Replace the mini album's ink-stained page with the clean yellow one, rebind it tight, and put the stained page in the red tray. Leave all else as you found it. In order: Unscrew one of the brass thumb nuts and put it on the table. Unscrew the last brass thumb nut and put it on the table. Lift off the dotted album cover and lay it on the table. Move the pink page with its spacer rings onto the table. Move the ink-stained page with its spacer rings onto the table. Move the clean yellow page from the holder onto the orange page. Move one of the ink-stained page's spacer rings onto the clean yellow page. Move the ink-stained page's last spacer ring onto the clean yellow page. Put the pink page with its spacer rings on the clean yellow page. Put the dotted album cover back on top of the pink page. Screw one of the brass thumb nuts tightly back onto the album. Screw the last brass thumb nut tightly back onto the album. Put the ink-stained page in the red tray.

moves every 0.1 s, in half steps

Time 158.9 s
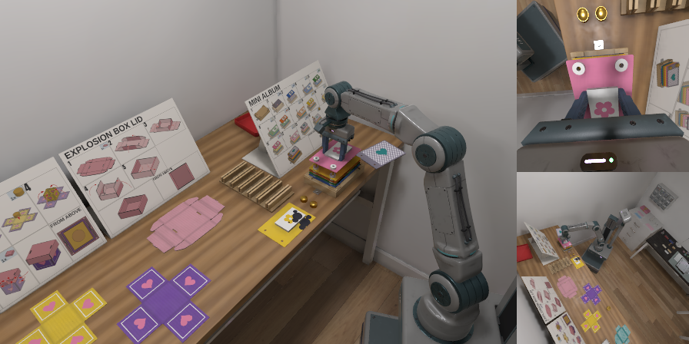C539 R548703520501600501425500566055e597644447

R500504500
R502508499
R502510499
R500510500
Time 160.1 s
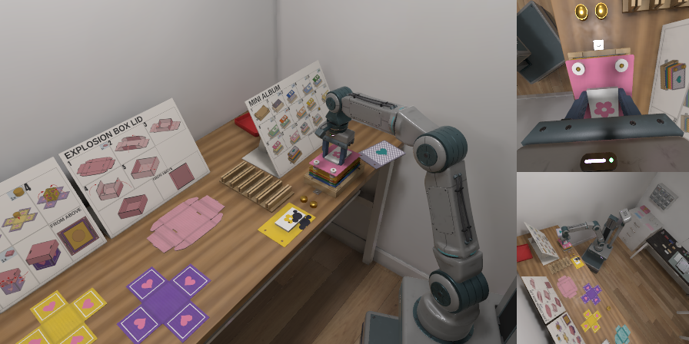C539 R548707520499600501425499566056e598643447

hold
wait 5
R501500498
R502500499
R501500502
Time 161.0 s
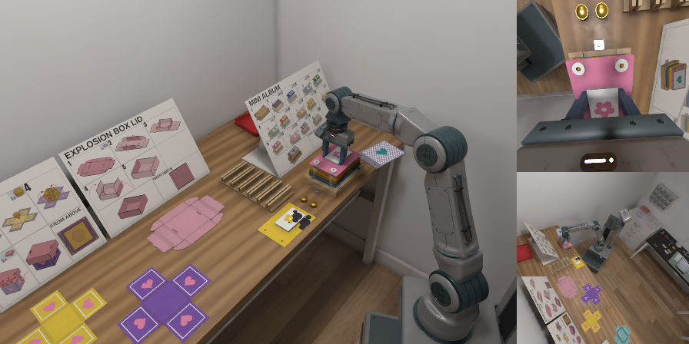C539 R548707520500600501425499566055e598643447

hold
R498500501
R498500499
R497500497
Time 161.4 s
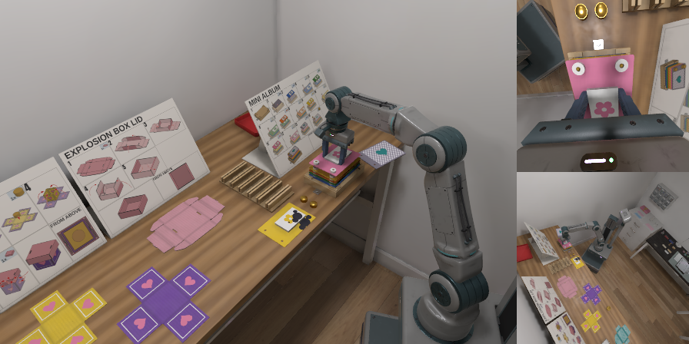C539 R548707520500600501425499566055e597643447

R499500498500502500500
hold
R502500499
R500502500
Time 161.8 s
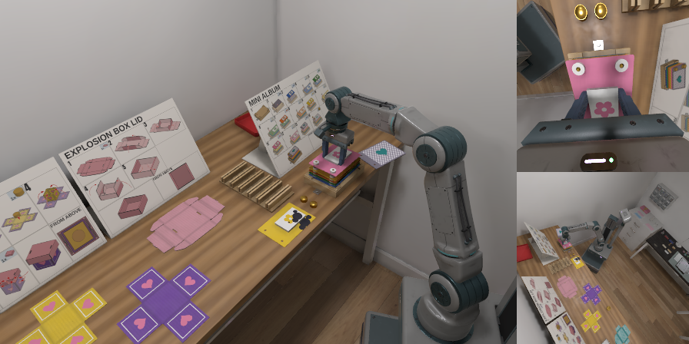C539 R548707520500600501425499567055e597643447

R500504500
R501508502
R500508500
R500508500
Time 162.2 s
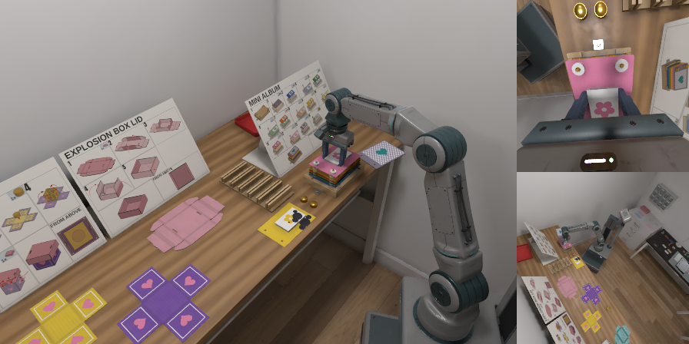C539 R548708520500600501425499567055e597643447

R500506500
hold
hold
hold
R500502500498500501513
